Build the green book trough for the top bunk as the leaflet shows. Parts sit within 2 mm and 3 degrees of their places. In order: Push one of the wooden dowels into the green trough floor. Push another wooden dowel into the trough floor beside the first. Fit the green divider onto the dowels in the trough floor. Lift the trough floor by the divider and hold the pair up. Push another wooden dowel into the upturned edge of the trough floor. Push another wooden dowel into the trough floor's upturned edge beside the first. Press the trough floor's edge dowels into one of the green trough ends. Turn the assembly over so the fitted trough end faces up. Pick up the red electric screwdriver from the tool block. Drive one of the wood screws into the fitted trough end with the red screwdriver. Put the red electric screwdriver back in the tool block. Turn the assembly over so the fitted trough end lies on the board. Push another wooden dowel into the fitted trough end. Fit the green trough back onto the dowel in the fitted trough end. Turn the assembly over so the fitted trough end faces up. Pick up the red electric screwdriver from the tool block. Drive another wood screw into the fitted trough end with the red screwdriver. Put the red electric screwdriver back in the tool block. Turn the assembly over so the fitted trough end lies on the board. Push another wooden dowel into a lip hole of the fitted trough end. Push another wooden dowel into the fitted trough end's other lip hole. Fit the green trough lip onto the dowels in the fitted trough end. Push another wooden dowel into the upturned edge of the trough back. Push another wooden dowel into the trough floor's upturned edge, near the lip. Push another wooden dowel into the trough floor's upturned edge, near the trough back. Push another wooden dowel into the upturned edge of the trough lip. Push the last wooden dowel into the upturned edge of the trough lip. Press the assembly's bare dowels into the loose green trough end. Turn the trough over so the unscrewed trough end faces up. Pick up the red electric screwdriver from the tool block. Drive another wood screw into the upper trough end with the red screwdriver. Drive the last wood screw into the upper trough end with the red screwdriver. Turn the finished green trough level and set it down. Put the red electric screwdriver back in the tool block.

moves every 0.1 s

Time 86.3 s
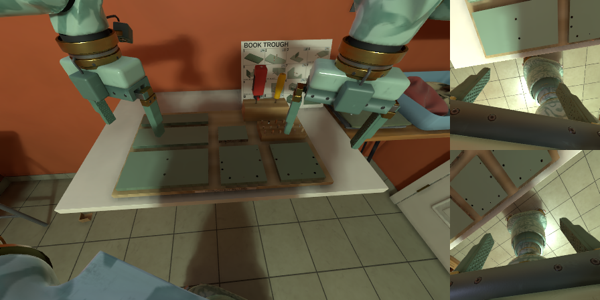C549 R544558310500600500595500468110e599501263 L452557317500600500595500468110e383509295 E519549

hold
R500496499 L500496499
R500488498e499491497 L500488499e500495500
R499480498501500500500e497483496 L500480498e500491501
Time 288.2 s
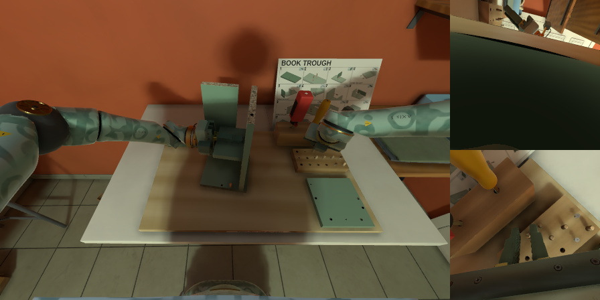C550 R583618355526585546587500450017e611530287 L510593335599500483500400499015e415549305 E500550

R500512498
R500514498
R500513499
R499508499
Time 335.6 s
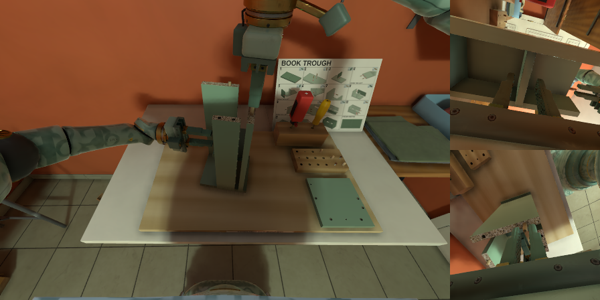C550 R513549324500600500474500403014e579511301 L488594340599500484500400500035e400558296 E500550

hold
R501500499500500500486
hold
R500499499
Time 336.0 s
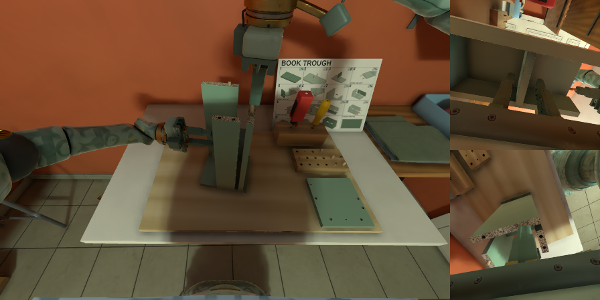C550 R513549324500600500474500403000e580511301 L488594340599500484500400500035e400558296 E500550

hold
hold
R498501498
R496503497
R497508497
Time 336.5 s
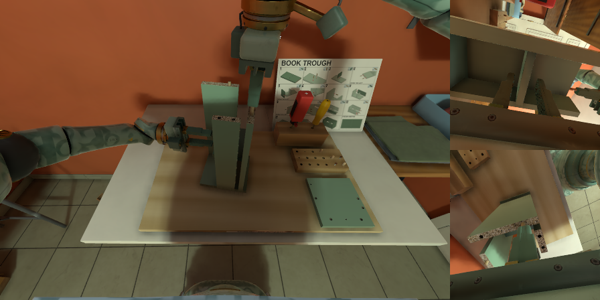C550 R512550323500600500474500403000e579511301 L488594340599500484500400500035e400558296 E500550

R499513499
R501515500
R501519500
R500523500
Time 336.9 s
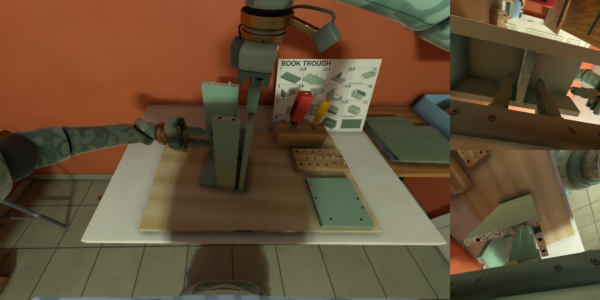C550 R512554323500600501474501403000e580513302 L488594340599500484500400500035e400558296 E500550

R501524500
hold
R500500502500500500510
R500499502499500500505
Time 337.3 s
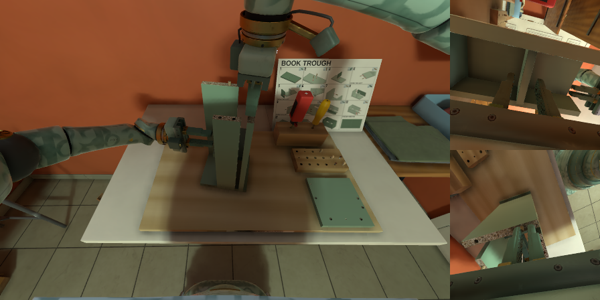C550 R512554323500600502474502403007e580514302 L488594340599500484500400500035e400558296 E500550

R500500501
hold
hold
R504494500500500500517
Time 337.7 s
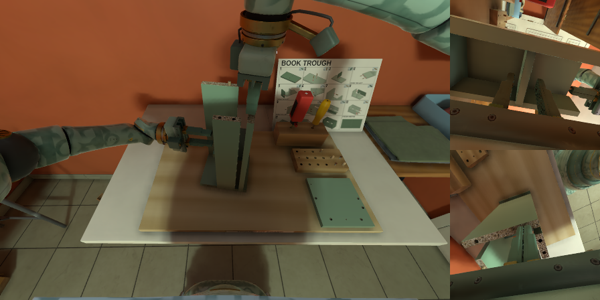C550 R512555323499600501474501403000e580514302 L488594340599500484500400500035e400558296 E500550

R509490502
R522496504
R534506506
R539515507
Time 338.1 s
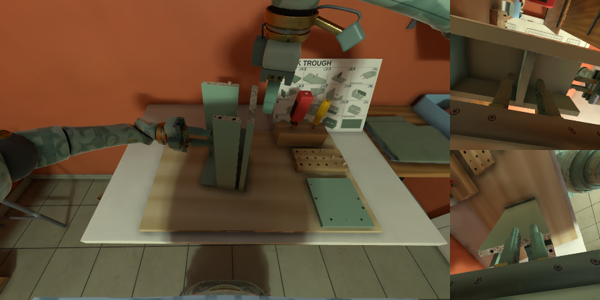C550 R523555326499600501474501403017e587513299 L488594340599500484500400500035e400558296 E500550

R538521507
R535525507
R534526508
R534527508
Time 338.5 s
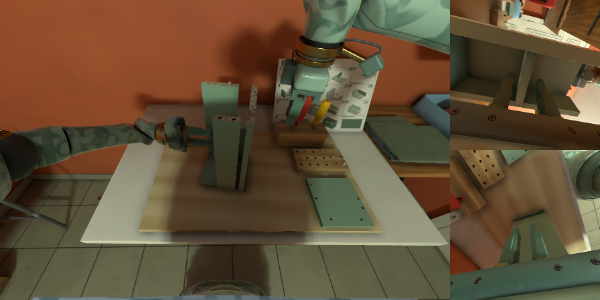C550 R538566329499600501474501403017e600520294 L488594340599500484500400500035e400558296 E500550

R534527508
R533526509
R533526509
R533526509
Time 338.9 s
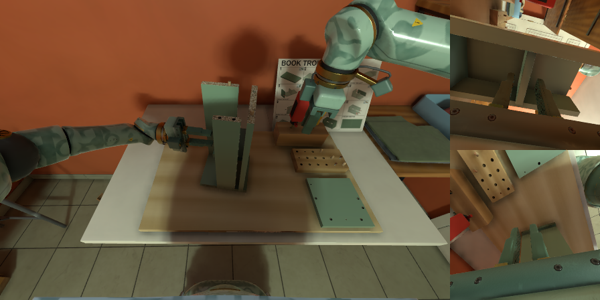C550 R552577332499600501474501403017e609526289 L488594340599500484500400500035e400558296 E500550

R534526509
R533526510
R533526510
R533526510
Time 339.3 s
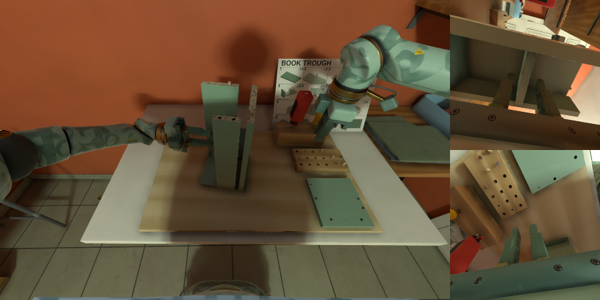C550 R567589337500600501474501403017e615532283 L488594340599500484500400500035e400558296 E500550

R534526510
R533526510
R533526510
R532527509
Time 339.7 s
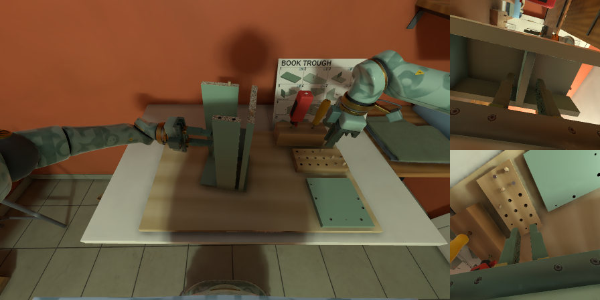C550 R581601341500600501474500403017e619537280 L488594340599500484500400500035e400558296 E500550

R532528509
R531529508500501500500
R530529508
R525527507
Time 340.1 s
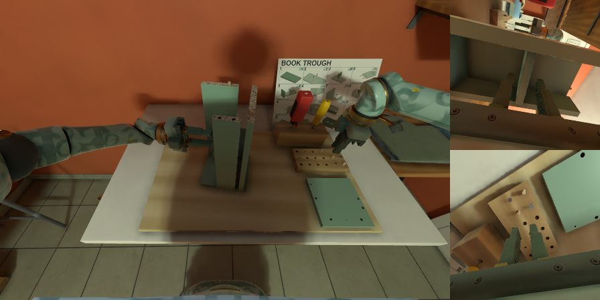C550 R594613344499600500474500404017e620542278 L488594340599500484500400500035e400558296 E500550

R519523505
R510515502
R503508500
R500503500
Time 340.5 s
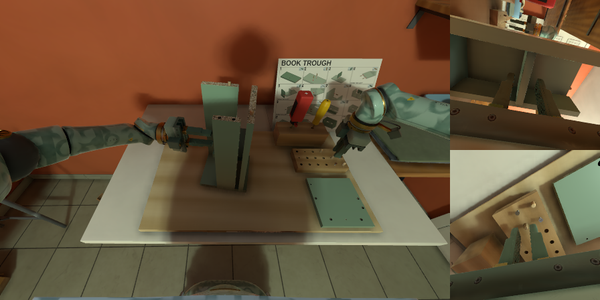C550 R598619345500600500474500404017e619545278 L488594340599500484500400500035e400558296 E500550

hold
hold
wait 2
R500505499
R501511499499499499500
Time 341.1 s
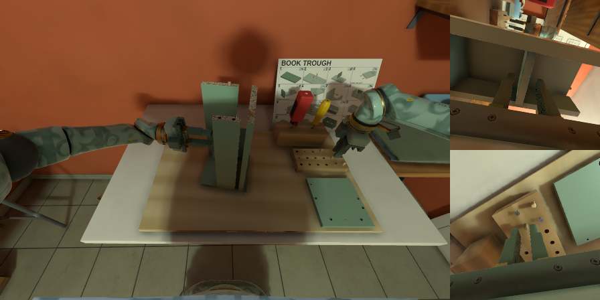C550 R598620345500600500474500404017e619546278 L488594340599500484500400500035e400558296 E500550

R500514499
R500511500500500500500
R500506500
hold
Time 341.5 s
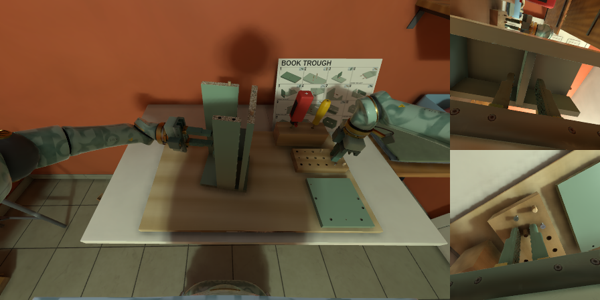C550 R599625345500600500474500403017e618548279 L488594340599500484500400500035e400558296 E500550

hold
R500500499500500500483
hold
hold
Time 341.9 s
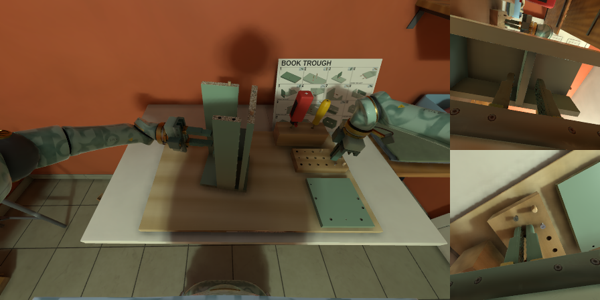C550 R599625345500600500474500403006e618548279 L488594340599500484500400500035e400558296 E500550

hold
R500498500
R500488500
R498476500
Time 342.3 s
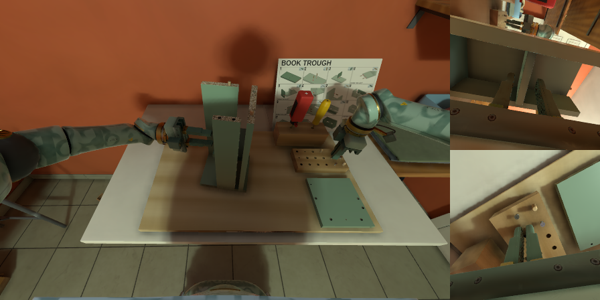C550 R598622345500600500474500403006e618547279 L488594340599500484500400500035e400558296 E500550

R487465500
R475459502
R466458502
R461459502
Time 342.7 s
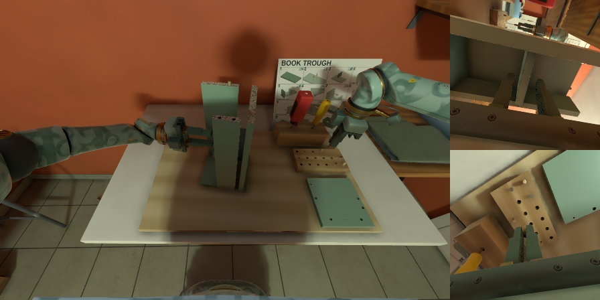C550 R587605346500600500474500403006e618540281 L488594340599500484500400500035e400558296 E500550

R460461501500500500500
R459462500
R458462499
R458462498
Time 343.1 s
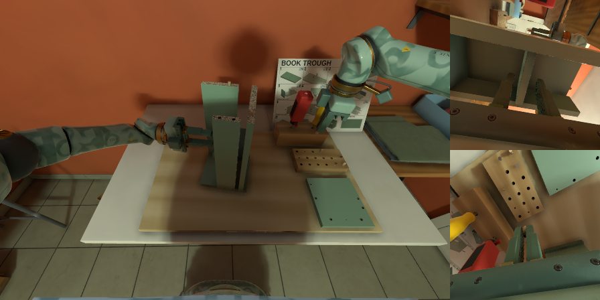C550 R570589347500600500474500403006e612533287 L488594340599500484500400500035e400558296 E500550

R459463498
R459463497
R458463497
R458463497
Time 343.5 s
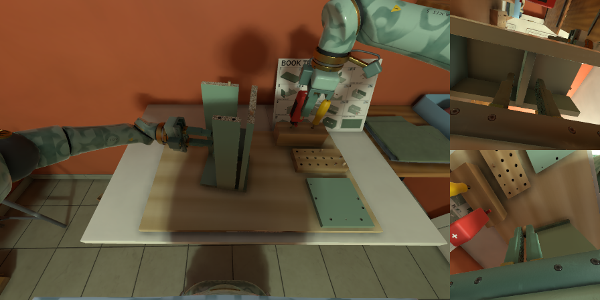C550 R552573346500600500474500403006e603525293 L488594340599500484500400500035e400558296 E500550

R458463497
R458463497
R459463498
R458464499
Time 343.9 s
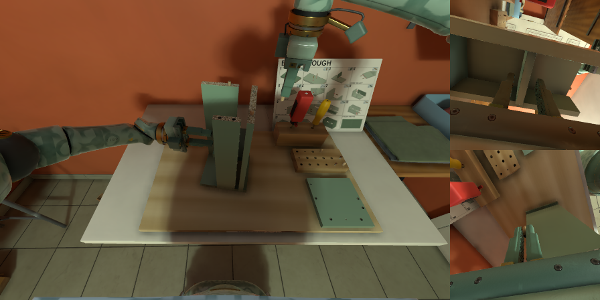C550 R534557346500600500474500403006e589515298 L488594340599500484500400500035e400558296 E500550

R455468499
R455475499
R468490499e473497506
R483502499
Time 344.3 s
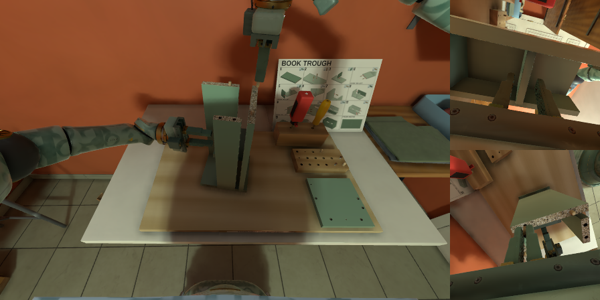C550 R518550346500600500474500403006e574509301 L488594340599500484500400500035e400558296 E500550

R495505500
hold
hold
hold
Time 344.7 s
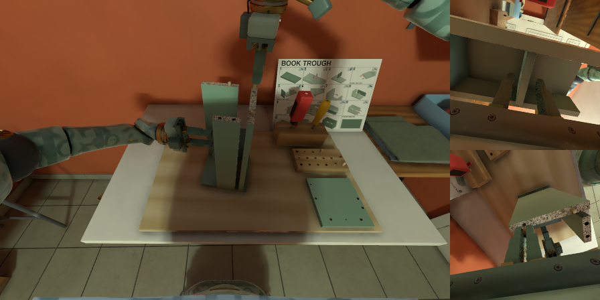C550 R517550346500600500474500403006e573510302 L488594340599500484500400500035e400558296 E500550

R501503500
R501506501
R501507501
R500505500
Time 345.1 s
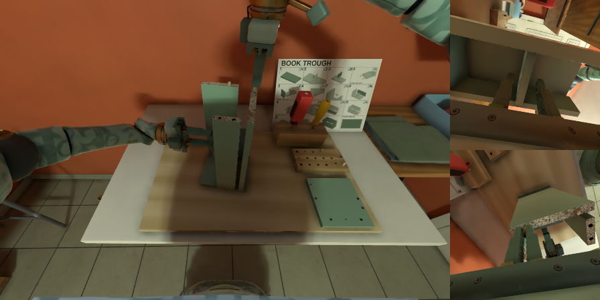C550 R517553346500600500474500403006e573511302 L488594340599500484500400500035e400558296 E500550

R500505499
R500504499
R500503499
hold
hold
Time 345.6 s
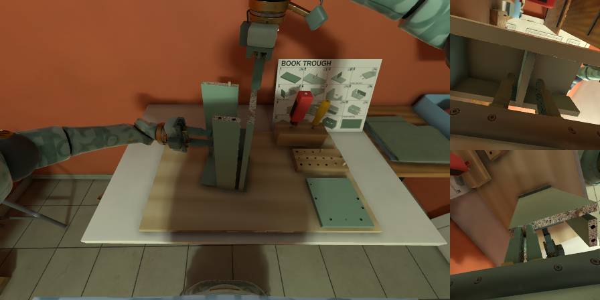C550 R517554346500600501474501403006e574512303 L488594340599500484500400500035e400558296 E500550

R500501499499500500510
R500501499499500500508
hold
hold
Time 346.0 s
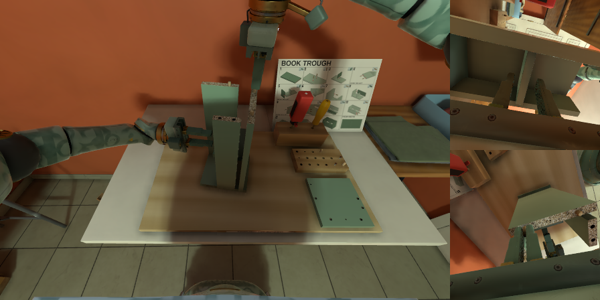C550 R517554346500600500474500403006e574512303 L488594340599500484500400500035e400558296 E500550

hold
R501501499
R500495499
R500487499
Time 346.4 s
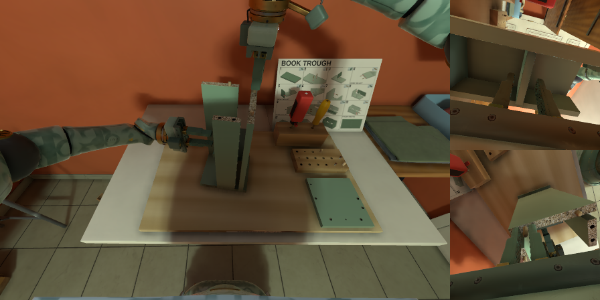C550 R517554346500600500474500403014e573512303 L488594340599500484500400500035e400558296 E500550

R500485499
hold
hold
R500499500
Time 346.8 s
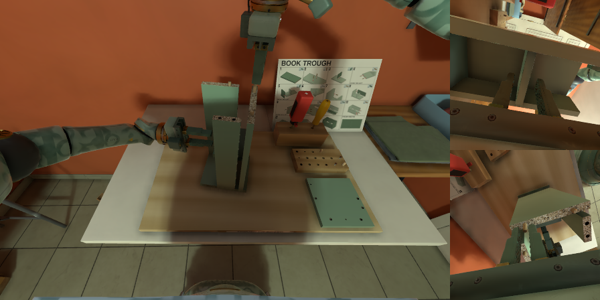C550 R517550346500600500474500403014e573510302 L488594340599500484500400500035e400558296 E500550

R500499499501500500486
R500499499
hold
hold
R499500499
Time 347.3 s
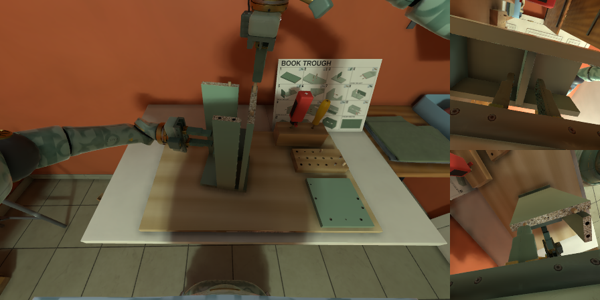C550 R517550346500600500474500403000e573510302 L488594340599500484500400500035e400558296 E500550

R497501497
R497505496
R499510498
R500513500
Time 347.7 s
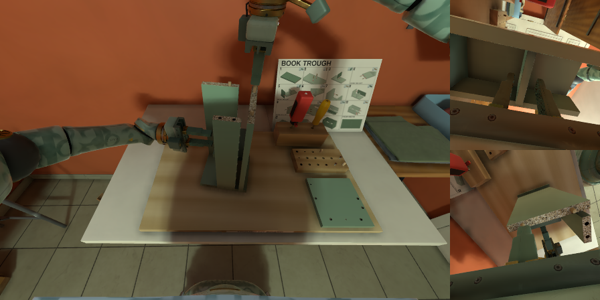C550 R516552345500600501474501403000e573511302 L488594340599500484500400500035e400558296 E500550

R500517500
R500521500
R500524500
R501524500498500499500
